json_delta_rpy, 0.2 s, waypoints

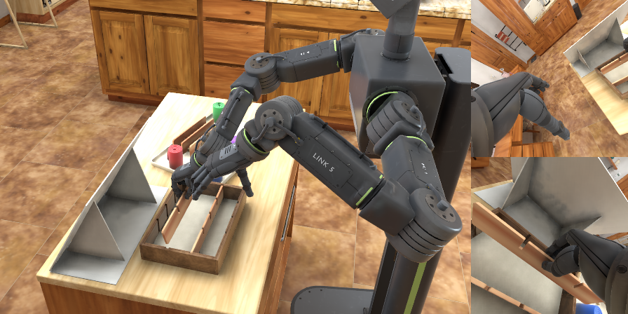R 571 49 881, -3 0 -100, 98 -20 -3, 2, tips 12 33 103, 18 48 106, 4 48 104, -8 34 55, -18 33 50. L 422 401 1192, 0 0 -100, -100 0 0, 81, tips 13 10 103, 18 -89 104, 3 -90 105, -11 -90 102, -24 -88 86. Base. Camera 341 1166 1809, 6 -82 -57, -100 -9 1

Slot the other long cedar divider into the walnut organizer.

{"right": {"position": {"x": -0.2, "y": -0.4, "z": -6.8}, "rotation": {"roll": 0.8, "pitch": -4.1, "yaw": 1.0}, "grip": 0.01, "thumb": {"thumb_x": 0.2, "thumb_y": 6.6, "thumb_z": -2.4}, "index": {"index_x": -0.3, "index_y": -2.9, "index_z": -0.9}, "middle": {"middle_x": 0.1, "middle_y": -3.0, "middle_z": -1.4}, "ring": {"ring_x": 0.0, "ring_y": 0.0, "ring_z": 0.1}, "little": {"little_x": 0.3, "little_y": 0.0, "little_z": -0.6}}, "left": {"position": {"x": 0.0, "y": -0.2, "z": 0.1}}}
